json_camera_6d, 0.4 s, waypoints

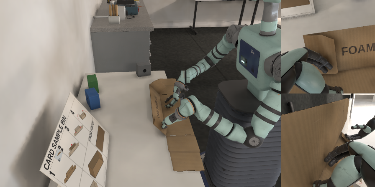R 158 62 1335, -71 61 35, 1 51 -86, 42, tips 13 12 104, 18 66 105, 4 67 105. L 151 150 1138, 13 36 92, 89 -45 5, 40, tips 12 -12 104, 18 -64 105, 3 -66 105. Base. Camera 1511, -1 -85 -53
{"right": {"position": [0.158, 0.062, 1.335], "rotation": [0.704, 0.606, 0.371, 0.013, 0.512, -0.859], "gripper": 0.042, "thumb": [0.013, 0.012, 0.104], "index": [0.018, 0.066, 0.105], "middle": [0.004, 0.067, 0.105]}, "left": {"position": [0.151, 0.150, 1.138], "rotation": [-0.436, -0.814, 0.384, 0.890, -0.453, 0.052], "gripper": 0.040, "thumb": [0.012, -0.012, 0.104], "index": [0.018, -0.064, 0.105], "middle": [0.003, -0.066, 0.105]}, "base": [0.000, 0.000, 0.000]}

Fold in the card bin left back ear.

{"right": {"position": [0.159, 0.071, 1.341], "rotation": [0.714, 0.587, 0.382, 0.014, 0.534, -0.846], "gripper": 0.046, "thumb": [0.013, 0.012, 0.104], "index": [0.027, 0.077, 0.105], "middle": [0.004, 0.067, 0.105]}, "left": {"position": [0.154, 0.148, 1.130], "rotation": [-0.428, -0.820, 0.379, 0.894, -0.444, 0.049], "gripper": 0.041, "thumb": [0.012, -0.012, 0.104], "index": [0.019, -0.065, 0.105], "middle": [0.003, -0.067, 0.105]}, "base": [0.000, 0.000, 0.000]}
